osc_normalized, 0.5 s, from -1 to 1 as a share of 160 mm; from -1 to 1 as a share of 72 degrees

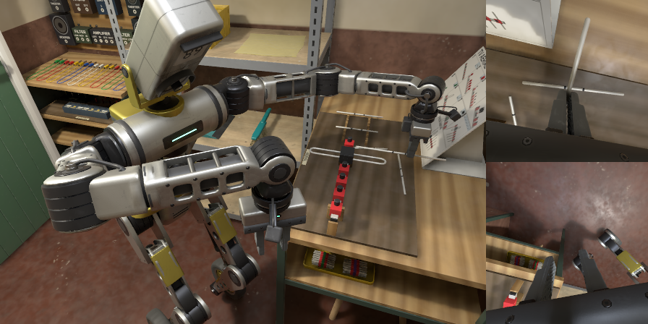R 455 -50 1011, 0 0 -100, -54 -84 0, 35. L 460 565 904, 0 0 -100, 45 -89 0, 4. Base. Camera 743 -359 1547, -60 52 -61, 68 73 -5

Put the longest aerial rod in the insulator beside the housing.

[0.000, 0.000, 0.000, 0.000, 0.000, 0.000, 0.37, -0.088, -0.046, -0.001, 0.000, 0.000, 0.000, 1.00, 0.000, 0.000, 0.000]
